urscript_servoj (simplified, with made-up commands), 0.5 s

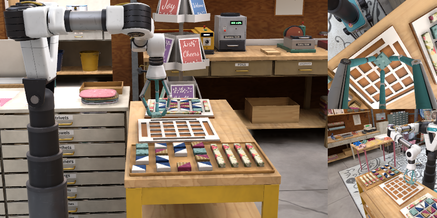R joints 94 3 -110 105 88 -70 69, 441 154 70, 0 0 -100, 83 55 0, 49, tips 0 -30 199, 26 16 199, -27 16 200. Torso joints 403. Base. Camera 659 -1818 605, -9 96 -25, 100 9 -1
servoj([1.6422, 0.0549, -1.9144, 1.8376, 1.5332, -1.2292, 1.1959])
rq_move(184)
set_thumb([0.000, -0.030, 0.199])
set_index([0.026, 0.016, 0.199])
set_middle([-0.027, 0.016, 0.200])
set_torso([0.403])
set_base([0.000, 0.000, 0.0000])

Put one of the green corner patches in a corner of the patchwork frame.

servoj([1.6045, -0.0132, -1.9404, 1.7855, 1.4998, -1.2015, 1.3975])
rq_move(205)
set_thumb([0.000, -0.025, 0.199])
set_index([0.019, 0.012, 0.198])
set_middle([-0.019, 0.011, 0.198])
set_torso([0.404])
set_base([0.000, 0.000, 0.0001])
